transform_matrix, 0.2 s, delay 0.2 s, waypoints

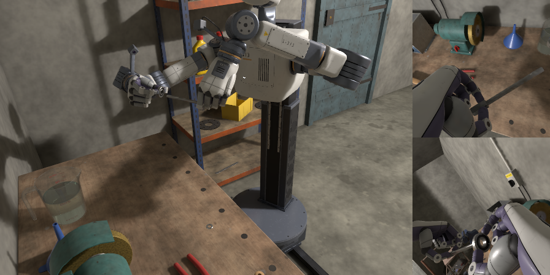R 670 7 713, -24 96 -17, 92 28 27, 16, tips 17 25 107, 17 67 108, 6 45 63, -10 42 56, -22 42 51. L 639 133 684, -12 -38 -92, -96 -20 20, 2, tips 18 -33 107, 19 -55 110, 6 -45 62, -10 -42 56, -22 -42 51. Base. Camera 1218 612 1015, -67 -56 -49, -61 79 -7
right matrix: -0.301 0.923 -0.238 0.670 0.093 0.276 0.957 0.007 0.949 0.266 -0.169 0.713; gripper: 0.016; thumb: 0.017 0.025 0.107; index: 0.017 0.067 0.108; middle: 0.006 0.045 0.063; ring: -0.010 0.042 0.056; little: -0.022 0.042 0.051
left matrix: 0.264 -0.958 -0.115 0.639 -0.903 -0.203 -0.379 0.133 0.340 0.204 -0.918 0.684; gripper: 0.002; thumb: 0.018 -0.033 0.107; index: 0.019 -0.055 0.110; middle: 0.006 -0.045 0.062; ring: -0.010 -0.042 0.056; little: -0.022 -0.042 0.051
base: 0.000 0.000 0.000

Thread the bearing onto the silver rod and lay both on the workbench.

right matrix: -0.296 0.918 -0.264 0.672 0.083 0.300 0.950 0.008 0.952 0.259 -0.165 0.711; gripper: 0.001; thumb: 0.018 0.037 0.101; index: 0.020 0.053 0.102; middle: 0.006 0.044 0.063; little: -0.021 0.042 0.051
left matrix: 0.264 -0.958 -0.115 0.640 -0.903 -0.203 -0.380 0.132 0.340 0.204 -0.918 0.684; gripper: 0.000; thumb: 0.020 -0.051 0.096; index: 0.023 -0.034 0.093; little: -0.021 -0.041 0.052
